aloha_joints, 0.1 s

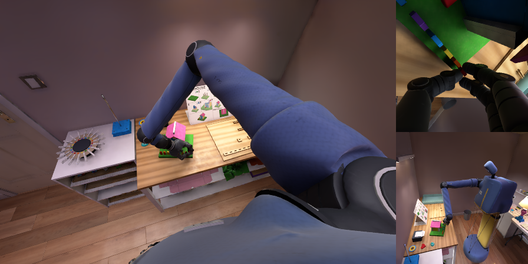R joints 90 4 -138 98 -78 -6 -113, 635 -169 66, 3 -58 -82, 47 -71 52, 0, tips 0 -10 176, 15 9 178, -15 5 176. Torso joints 860. Base. Head -22 50. Camera 130 -31 911, 59 -24 -77, -37 -93 0
[1.568, 0.074, -2.401, 1.713, -1.366, -0.110, -1.973, 0.00, 0.000, -0.010, 0.176, 0.015, 0.009, 0.178, -0.015, 0.005, 0.176, 0.860, 0.000, 0.000, 0.000, -0.382, 0.872]

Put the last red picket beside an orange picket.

[1.564, 0.074, -2.403, 1.708, -1.363, -0.114, -1.975, 0.00, 0.000, -0.010, 0.176, 0.015, 0.009, 0.178, -0.015, 0.005, 0.176, 0.860, 0.000, 0.000, 0.000, -0.382, 0.871]
